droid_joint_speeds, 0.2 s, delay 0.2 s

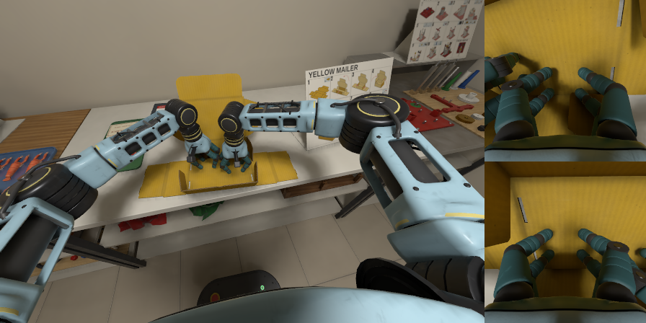R joints 93 21 -104 84 93 -77 -25, 502 -58 18, 2 0 -100, 4 100 0, 35, tips 19 -25 131, 19 26 131, -19 26 131, -19 -26 131. L joints 75 20 -76 73 80 -87 -51, 536 44 25, -2 -17 -99, 22 96 -17, 36, tips 18 26 131, 19 -26 131, -19 -26 131, -19 24 131. Torso joints 607. Base. Head -10 50. Camera 126 -15 502, 63 -11 -77, -18 -98 0

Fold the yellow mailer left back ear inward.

[0.00, 0.00, 0.00, 0.00, 0.00, 0.00, 0.00, 0.57, -0.005, 0.001, -0.002, 0.000, 0.000, 0.000, 0.000, 0.000, 0.000, 0.000, 0.000, 0.000, 0.06, 0.44, 0.27, 0.52, 0.24, -0.22, 0.39, 0.68, 0.000, 0.000, 0.000, 0.000, 0.000, 0.000, 0.000, 0.000, 0.000, 0.000, 0.008, 0.000, 0.000, 0.000, 0.000, 0.00, 0.00, 0.00]
